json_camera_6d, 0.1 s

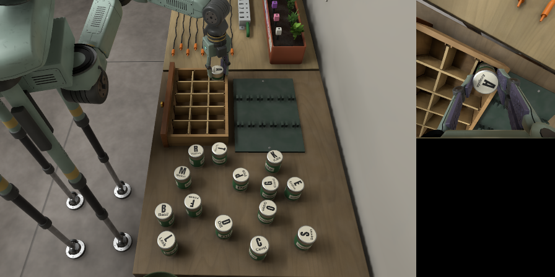R 34 -252 1222, 3 57 82, 91 -36 21, 46. Base. Camera 930, -3 -58 -82
{"arm": {"position": [0.034, -0.252, 1.222], "rotation": [-0.414, -0.737, 0.534, 0.909, -0.356, 0.214], "gripper": 0.046}, "base": [0.000, 0.000, 0.000]}

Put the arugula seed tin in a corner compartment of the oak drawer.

{"arm": {"position": [0.034, -0.252, 1.222], "rotation": [-0.414, -0.737, 0.535, 0.910, -0.355, 0.215], "gripper": 0.057}, "base": [0.000, 0.000, 0.000]}
